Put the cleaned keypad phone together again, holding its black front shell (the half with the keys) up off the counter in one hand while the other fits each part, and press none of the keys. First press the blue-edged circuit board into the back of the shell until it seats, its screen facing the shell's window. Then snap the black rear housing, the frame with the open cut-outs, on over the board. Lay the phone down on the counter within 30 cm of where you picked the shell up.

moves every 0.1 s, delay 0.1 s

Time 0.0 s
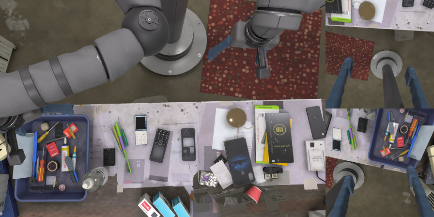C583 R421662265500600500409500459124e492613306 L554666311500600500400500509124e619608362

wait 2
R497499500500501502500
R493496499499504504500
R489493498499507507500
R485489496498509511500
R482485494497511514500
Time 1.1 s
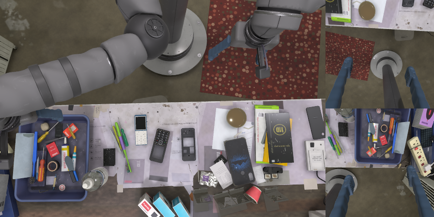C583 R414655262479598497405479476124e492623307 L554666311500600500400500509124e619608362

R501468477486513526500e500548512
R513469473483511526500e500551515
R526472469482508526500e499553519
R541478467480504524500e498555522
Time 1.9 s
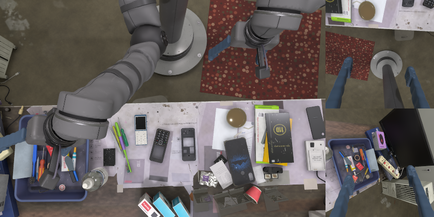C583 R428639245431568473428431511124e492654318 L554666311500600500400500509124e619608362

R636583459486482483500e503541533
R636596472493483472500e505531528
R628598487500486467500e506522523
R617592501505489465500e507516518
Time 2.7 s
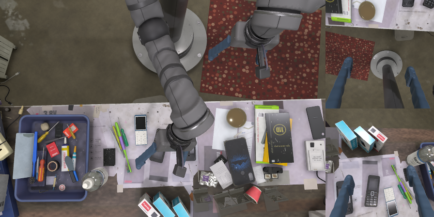C583 R506690234479586453403475499124e495674334 L554666311500600500400500509124e619608362

R556538524511500480500e504504506
R542528520509500484500e503503504
R529518514507500489500e502501503
R516510508e501501501
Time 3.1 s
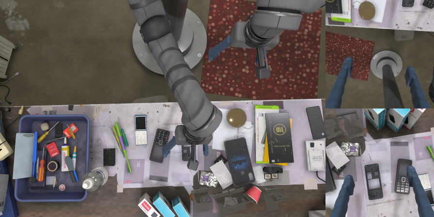C583 R523703241497593463400496497124e496675336 L554666311500600500400500509124e619608362

hold
hold
hold
R500501500500500499460
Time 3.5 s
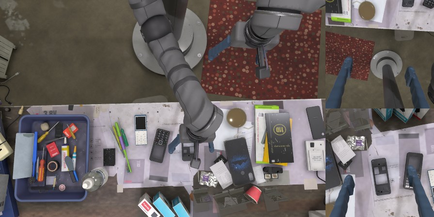C583 R526704242501594466400499497124e496675336 L554666311500600500400500509124e619608362

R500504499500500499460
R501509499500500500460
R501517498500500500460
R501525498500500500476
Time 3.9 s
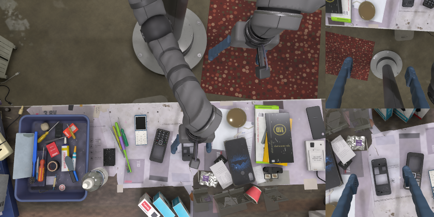C583 R526706242501594466400500497084e497675337 L554666311500600500400500509124e619608362

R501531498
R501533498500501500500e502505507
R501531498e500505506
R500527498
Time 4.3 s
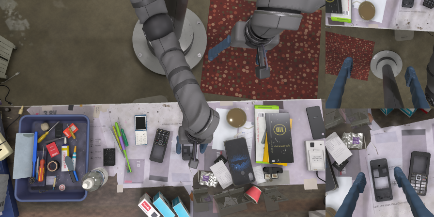C583 R526714242501594466400500497068e498676339 L554666311500600500400500509124e619608362

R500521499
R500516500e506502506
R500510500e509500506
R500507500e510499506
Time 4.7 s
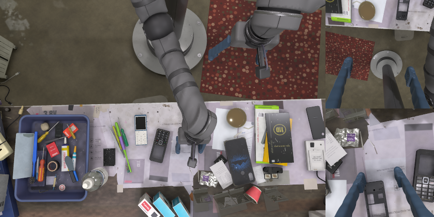C583 R526721241501594466400500498068e498677340 L554666311500600500400500509124e619608362

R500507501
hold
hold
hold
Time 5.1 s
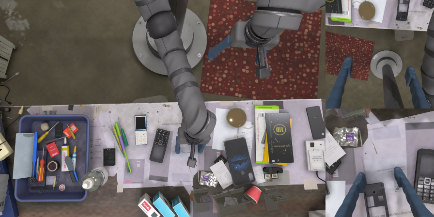C583 R526722241501594466400500498068e501677341 L554666311500600500400500509124e619608362

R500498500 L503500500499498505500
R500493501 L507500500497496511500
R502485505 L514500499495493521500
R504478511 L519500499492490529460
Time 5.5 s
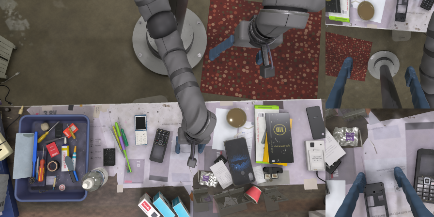C583 R526721241501594466400500498068e501677341 L555666311491600497401491505124e625612366

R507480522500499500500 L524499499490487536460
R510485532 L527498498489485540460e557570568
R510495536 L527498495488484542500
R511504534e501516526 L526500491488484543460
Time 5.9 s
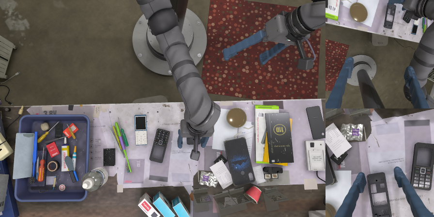C583 R528716248501594465400500497068e502679345 L562665311458589485410457496111e639626379

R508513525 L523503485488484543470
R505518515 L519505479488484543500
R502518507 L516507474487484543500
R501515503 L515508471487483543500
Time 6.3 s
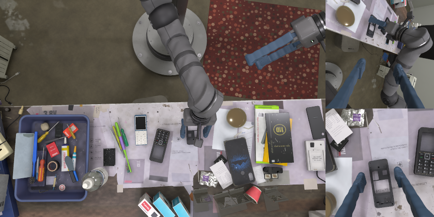C583 R531719256501594465400500497068e502683352 L568666306427559466441420491068e647649400

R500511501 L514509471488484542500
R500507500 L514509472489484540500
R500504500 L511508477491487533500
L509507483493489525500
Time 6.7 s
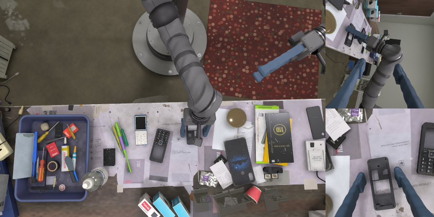C583 R531722256501594466400500497068e503684354 L573669297417513446487401497068e635674414

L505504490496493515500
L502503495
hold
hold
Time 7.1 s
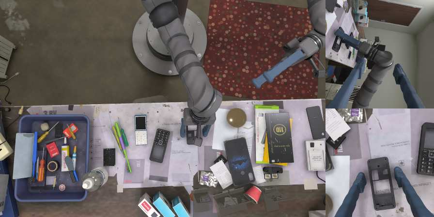C583 R531722256501594466400500497068e503684354 L575670294419500441500400500068e629680415

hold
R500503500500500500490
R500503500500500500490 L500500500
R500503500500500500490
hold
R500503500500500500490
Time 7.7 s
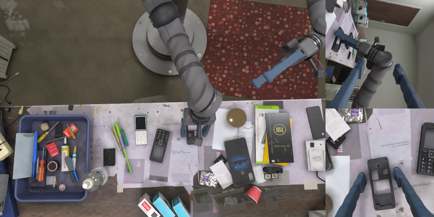C583 R531722256501594466400500497058e503684354 L575670294419500441500400500068e629680415

R500503500500500500490
R500503500500500500490
R500503500500500500490
hold
R499503500500500500490
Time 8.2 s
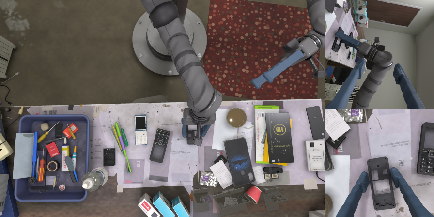C583 R531722256501594466400500497051e503684354 L575670294419500441500400500068e629680415

R499503500500500500490
R499503500500500500490
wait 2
R500498500
R500491500
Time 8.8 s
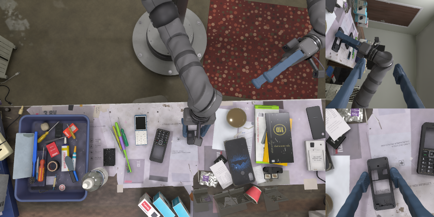C583 R531722256501594466400500497050e503684354 L575670294419500441500400500068e629680415

R500478499e498496492
R500464497499498502500e498494487
R500458495496493507500e497493485
R501458493493486513500e496494487
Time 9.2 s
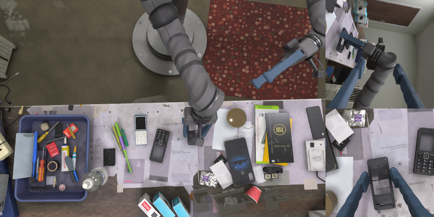C583 R531716256500594465400499496050e502684353 L575670294419500441500400500068e629680415

R501464491488477521500e493500494
R501472490484470528500e488506501
R501480491481466534500e483512507
R501484492480464537500e477516511
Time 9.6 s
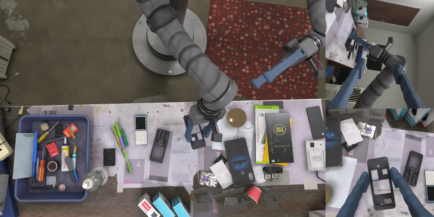C583 R531704253488585449410469470050e499684350 L575670294419500441500400500068e629680415

R501487493480463539500e471518512
R501490495481463540500e466519512
R500492496481464541500e460518511
R500493497481465542500e455516509
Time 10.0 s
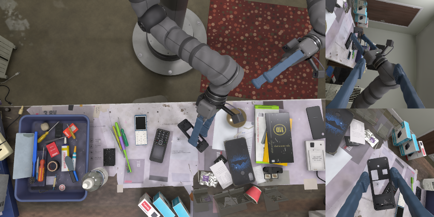C583 R531700251480564426449429452050e489689354 L575670294419500441500400500068e629680415

R500493498481466542500e450514506
R500494499482467543500e446511504
R501495500482468543500e443507501
R501495500481469544500e440502497
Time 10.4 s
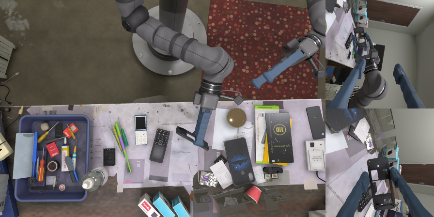C583 R531698250485542411498409458050e478693355 L575670294419500441500400500068e629680415

R502494501480469544500
R503493502479469544500
R505492502479469544500
R506491503478470544500
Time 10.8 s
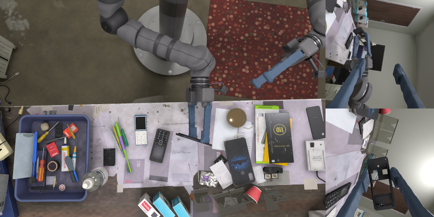C583 R532695250506515401558419491050e454692353 L575670294419500441500400500068e629680415

R507491503477471544500e442475480
R508490503476471544500
R509489503475472543500
R509489503475472543500
